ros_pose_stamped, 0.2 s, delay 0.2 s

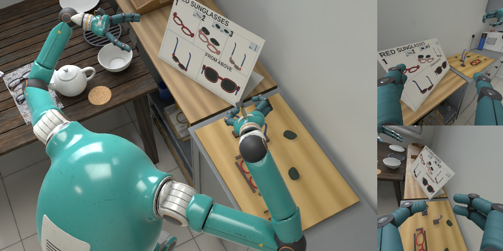R 406 -268 1175, 76 46 -46, 64 -66 40, 46, tips 0 -32 129, 12 31 131, -12 31 131. L 541 274 1068, 38 -90 -20, -93 -37 -5, 126, tips 0 75 145, 12 -74 147, -12 -74 147. Base. Camera -317 -563 2322, 43 30 -85, 53 -85 -3
right_pose: {position: {x: 0.4060, y: -0.2681, z: 1.1751}, orientation: {x: -0.747, y: -0.413, z: -0.520, w: 0.018}}
right_gripper: {position: 0.0456}
right_thumb: {thumb_x: 0.0000, thumb_y: -0.0321, thumb_z: 0.1294}
right_index: {index_x: 0.0115, index_y: 0.0306, index_z: 0.1306}
right_middle: {middle_x: -0.0115, middle_y: 0.0306, middle_z: 0.1306}
left_pose: {position: {x: 0.5415, y: 0.2739, z: 1.0678}, orientation: {x: 0.635, y: -0.446, z: 0.533, w: 0.338}}
left_gripper: {position: 0.1261}
left_thumb: {thumb_x: 0.0000, thumb_y: 0.0751, thumb_z: 0.1454}
left_index: {index_x: 0.0115, index_y: -0.0741, index_z: 0.1465}
left_middle: {middle_x: -0.0115, middle_y: -0.0741, middle_z: 0.1465}
base: {forward: 0.0000, left: 0.0000, turn_left: 0.000}

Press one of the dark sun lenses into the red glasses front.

right_pose: {position: {x: 0.4142, y: -0.3011, z: 1.1263}, orientation: {x: -0.648, y: -0.624, z: -0.426, w: -0.097}}
right_gripper: {position: 0.0458}
right_thumb: {thumb_x: 0.0000, thumb_y: -0.0322, thumb_z: 0.1303}
right_index: {index_x: 0.0115, index_y: 0.0303, index_z: 0.1310}
right_middle: {middle_x: -0.0115, middle_y: 0.0303, middle_z: 0.1310}
left_pose: {position: {x: 0.5412, y: 0.2738, z: 1.0676}, orientation: {x: 0.635, y: -0.446, z: 0.533, w: 0.338}}
base: {forward: -0.0001, left: 0.0002, turn_left: 0.000}
